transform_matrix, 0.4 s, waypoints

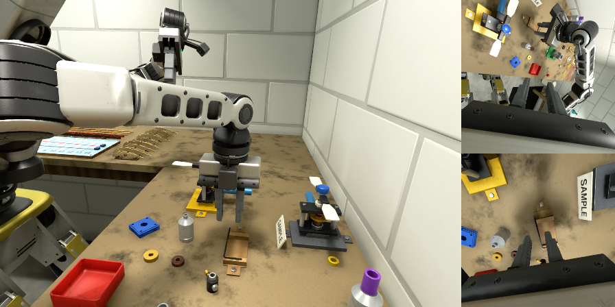R 532 -81 922, 0 0 -100, 100 -6 0, 26. L 373 96 1161, 12 -70 -71, 12 -70 71, 32. Base. Camera 553 -536 1210, -5 94 -33, 100 6 3
right matrix: 0.064 0.998 0.002 0.532 0.998 -0.064 0.003 -0.081 0.003 0.002 -1.000 0.922; gripper: 0.026
left matrix: 0.985 0.121 0.122 0.373 0.172 -0.698 -0.696 0.096 0.001 0.706 -0.708 1.161; gripper: 0.032
base: 0.000 0.000 0.000

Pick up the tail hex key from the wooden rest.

right matrix: 0.064 0.998 0.001 0.531 0.998 -0.064 0.003 -0.081 0.003 0.001 -1.000 0.867
left matrix: 0.985 0.123 0.120 0.374 0.172 -0.699 -0.694 0.096 -0.002 0.704 -0.710 1.161
